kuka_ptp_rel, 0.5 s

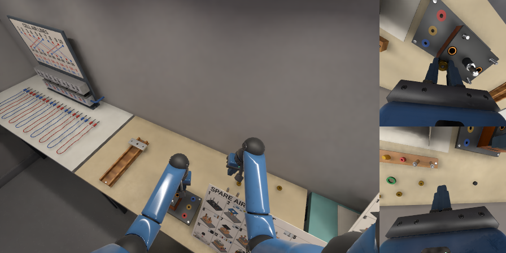R joints 10 6 107 12 -108 10, 478 -238 1018, 10 19 -98, 26 94 21, 0. L joints -30 15 81 0 -96 20, 468 -6 933, 0 0 -100, 17 99 0, 24. Torso joints 841. Base. Camera 108 -9 1765, 67 -7 -74, -11 -99 0

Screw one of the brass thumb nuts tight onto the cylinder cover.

R: GRIP(0.1)
L: PTP_REL {A1 0.02, A2 0.01, A3 -0.04, A4 -0.06, A5 -0.02, A6 -56.56}
L: GRIP(13.7)
